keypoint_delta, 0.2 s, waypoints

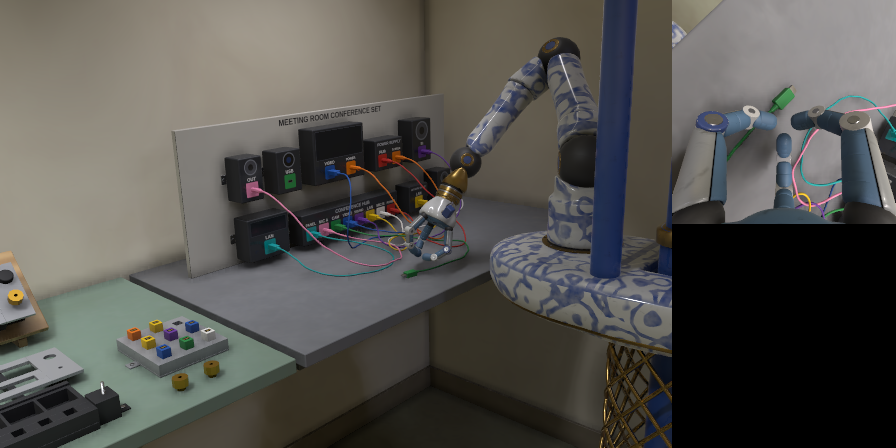R 168 486 1470, -50 82 -28, -79 -29 55, 19, tips 0 -18 133, 15 8 133, -15 9 132. Base. Camera 526, -1 26 97, 100 5 0

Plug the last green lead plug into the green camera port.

R499501499505502497497499501i500500500m500500500 B500500500
